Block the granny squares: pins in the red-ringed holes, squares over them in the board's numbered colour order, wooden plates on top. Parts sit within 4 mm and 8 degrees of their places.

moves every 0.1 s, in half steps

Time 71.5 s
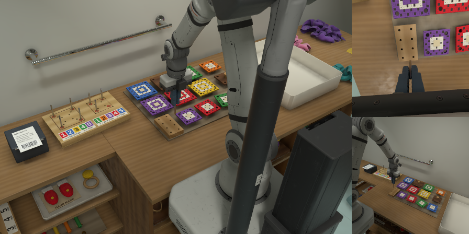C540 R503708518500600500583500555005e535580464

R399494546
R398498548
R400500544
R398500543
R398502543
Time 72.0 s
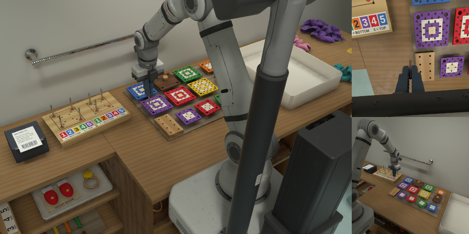C540 R477707530501600499583500555005e521590473

R400502544
R400508544
R401518543
R404530542
R407538541
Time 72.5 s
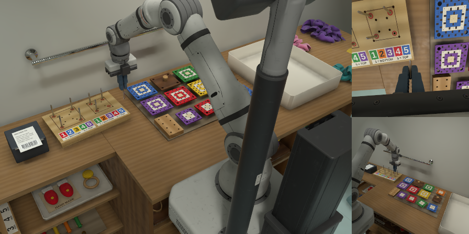C540 R454710541501600499583500555005e506605483

R416546538
R426550532
R452548520
R478542510
R496524502
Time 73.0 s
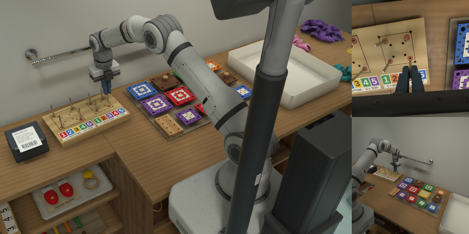C540 R436723549501600499583500555005e495623490

R500508500
hold
hold
R501510498
R501522498
R500532500
